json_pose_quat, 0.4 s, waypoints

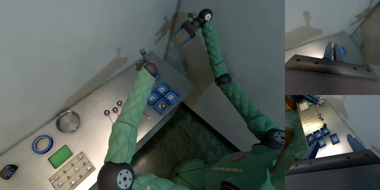R 911 -264 325, 18 79 -59, 98 -22 0, 90. L 909 40 299, 71 -41 -58, -50 -86 0, 9. Camera 414 497 1041, 36 -36 -86, -62 -78 6
{"right": {"position": [0.911, -0.264, 0.325], "rotation": [0.282, -0.695, -0.558, -0.355], "gripper": 0.090}, "left": {"position": [0.909, 0.040, 0.299], "rotation": [0.119, 0.857, -0.232, 0.444], "gripper": 0.009}}

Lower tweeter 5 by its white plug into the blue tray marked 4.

{"right": {"position": [0.911, -0.265, 0.325]}, "left": {"position": [0.927, -0.062, 0.300], "rotation": [0.119, 0.856, -0.231, 0.446], "gripper": 0.000}}
